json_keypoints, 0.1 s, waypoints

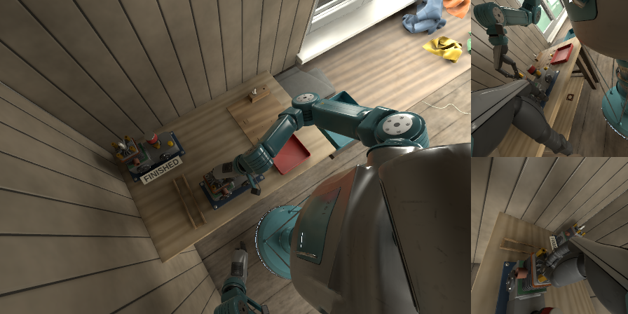R 438 -47 203, 0 2 -100, 95 32 1, 0, tips 24 49 119, 24 58 125, 6 57 125. L 281 183 173, 0 0 -100, -34 94 0, 64, tips 15 7 124, 15 -100 125, 7 -44 75. Base. Camera 303 118 993, 16 -31 -94, -92 -39 -3
{"right": {"points": [437.4, -49.1, 322.7, 428.2, -50.1, 202.6, 447.1, -43.7, 202.8], "thumb": [24.3, 49.4, 119.1], "index": [23.9, 57.8, 125.3], "middle": [6.4, 56.6, 125.0]}, "left": {"points": [281.1, 183.2, 292.8, 266.4, 222.7, 172.8, 295.3, 143.6, 172.8], "thumb": [15.4, 7.3, 124.2], "index": [14.8, -100.3, 124.9], "middle": [6.6, -43.6, 74.5]}, "base": [0.0, 0.0, 0.000]}

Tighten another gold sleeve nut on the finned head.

{"right": {"points": [435.7, -50.8, 322.2, 415.1, -56.1, 202.3, 455.1, -42.3, 202.3], "thumb": [14.3, 26.4, 124.1], "index": [23.9, 66.8, 126.3], "middle": [6.4, 65.6, 126.0]}, "left": {"points": [281.3, 182.1, 293.4, 266.7, 221.9, 173.6, 295.3, 143.1, 173.3], "thumb": [15.4, 7.1, 124.3], "index": [14.9, -101.1, 124.8], "middle": [6.6, -43.6, 74.7]}, "base": [-0.3, -0.4, 0.000]}
